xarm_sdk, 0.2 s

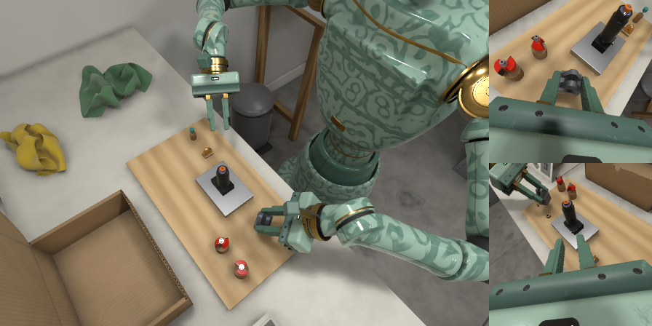R 519 -91 135, 38 73 -57, 89 -46 0, 22. L 553 147 74, 43 -60 -67, -81 -58 0, 33. Base. Camera 729 306 697, -31 -42 -85, -83 56 2
right.set_servo_cartesian([518.7, -91.3, 135.4, 179.8, -55.5, 63.0])
right.set_gripper_position(170)
left.set_servo_cartesian([553.0, 147.3, 74.4, 179.8, -47.9, -54.3])
left.set_gripper_position(258)
base.move(0.0, 0.0, 0.0)

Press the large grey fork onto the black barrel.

right.set_servo_cartesian([518.9, -91.3, 135.5, 179.9, -55.5, 62.9])
left.set_servo_cartesian([557.7, 124.9, 99.8, 179.7, -47.9, -63.8])
left.set_gripper_position(181)
